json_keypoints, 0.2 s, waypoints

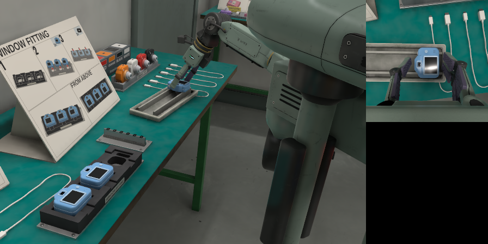R 923 -179 60, 41 25 -88, 53 -85 0, 73. Base. Camera -213 547 556, 75 -50 -44, -52 -85 7
{"arm": {"points": [873.5, -209.1, 165.3, 898.5, -139.8, 59.9, 947.2, -218.7, 60.3]}, "base": [0.0, 0.0, 0.000]}

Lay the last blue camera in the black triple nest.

{"arm": {"points": [873.8, -208.6, 165.7, 910.8, -159.5, 60.1, 935.0, -199.1, 60.4]}, "base": [0.5, -0.5, 0.000]}
